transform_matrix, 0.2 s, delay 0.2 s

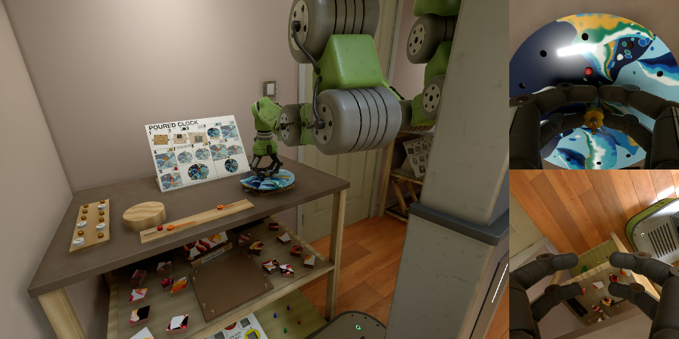R 369 -416 925, 0 0 -100, -86 51 0, 30, tips 18 -23 131, 18 23 131, -18 23 131, -18 -23 131. L 481 81 880, 7 -1 -100, -17 -99 0, 0, tips 18 11 126, 18 -5 124, -18 -17 130, -18 17 130. Base. Camera -230 537 1211, 81 -47 -34, -51 -86 -5
right matrix: -0.507 -0.862 0.003 0.369 -0.862 0.507 0.002 -0.416 -0.003 -0.002 -1.000 0.925; gripper: 0.030; thumb: 0.018 -0.023 0.131; index: 0.018 0.023 0.131; middle: -0.018 0.023 0.131; ring: -0.018 -0.023 0.131
left matrix: 0.983 -0.170 0.066 0.481 -0.170 -0.985 -0.012 0.081 0.068 0.000 -0.998 0.880; gripper: 0.000; thumb: 0.018 0.011 0.126; index: 0.018 -0.005 0.124; middle: -0.018 -0.017 0.130; ring: -0.018 0.017 0.130
base: 0.000 0.000 0.000

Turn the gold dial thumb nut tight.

right matrix: -0.507 -0.862 0.002 0.369 -0.862 0.507 0.001 -0.416 -0.002 -0.002 -1.000 0.925; index: 0.018 0.023 0.130; middle: -0.018 0.023 0.130; ring: -0.018 -0.022 0.131
left matrix: 0.931 -0.360 0.062 0.479 -0.359 -0.933 -0.024 0.077 0.067 0.000 -0.998 0.881; gripper: 0.016; thumb: 0.018 0.016 0.131; index: 0.018 -0.016 0.131; middle: -0.018 -0.015 0.131; ring: -0.018 0.015 0.131
